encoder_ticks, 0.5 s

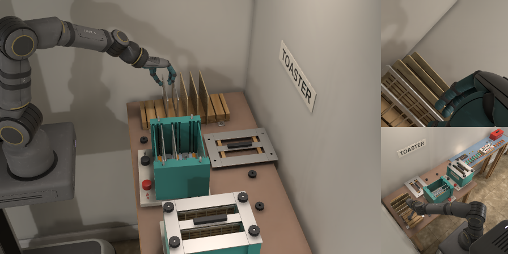R joints 17 5 49 117 -63 29 79, 491 179 168, 21 0 -98, 98 -1 21, 16, tips 12 25 105, 18 54 105, 3 53 105. Torso joints 530. Base. Camera 368 -1020 1009, 13 75 -65, 99 -17 0
2242,2101,2600,3380,1332,2383,2948,16,12,25,105,18,54,105,3,53,105,530,0,0,2048

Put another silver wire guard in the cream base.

2174,2185,2589,3375,1172,2429,3106,16,12,25,104,18,53,105,3,53,105,530,0,0,2048
